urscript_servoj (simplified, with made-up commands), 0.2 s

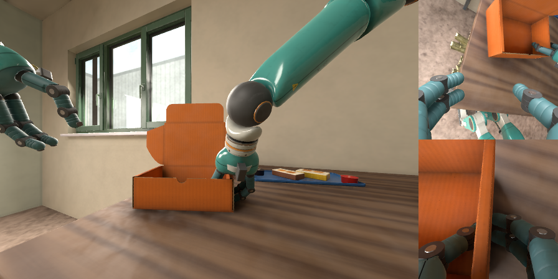R joints 143 46 -121 119 -121 54 25, 541 -54 23, 56 4 -83, 4 -100 -2, 5, tips 0 -12 144, 12 11 147, -12 9 145. L joints 88 119 -52 124 -49 55 -68, 439 281 177, 30 -50 -81, -15 -87 47, 60, tips 0 40 145, 12 -38 147, -12 -38 146. Torso joints 366. Base. Head 0 0. Camera 183 0 161, 100 0 0, 0 -100 0
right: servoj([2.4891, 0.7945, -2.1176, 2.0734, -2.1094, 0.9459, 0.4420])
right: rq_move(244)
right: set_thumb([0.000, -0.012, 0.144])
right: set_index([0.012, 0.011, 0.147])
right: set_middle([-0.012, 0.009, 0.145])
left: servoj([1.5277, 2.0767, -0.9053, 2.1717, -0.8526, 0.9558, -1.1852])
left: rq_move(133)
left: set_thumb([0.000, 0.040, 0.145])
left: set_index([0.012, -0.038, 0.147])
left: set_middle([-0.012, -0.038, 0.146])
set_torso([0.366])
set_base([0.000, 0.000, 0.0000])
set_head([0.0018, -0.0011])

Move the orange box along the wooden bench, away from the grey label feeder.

right: servoj([2.4894, 0.7966, -2.1172, 2.0774, -2.1131, 0.9456, 0.4440])
right: rq_move(254)
right: set_thumb([0.000, -0.003, 0.140])
right: set_index([0.012, 0.007, 0.145])
right: set_middle([-0.012, 0.003, 0.142])
left: servoj([1.5281, 2.0792, -0.9052, 2.1738, -0.8518, 0.9559, -1.1854])
left: rq_move(132)
set_base([0.002, -0.001, 0.0084])
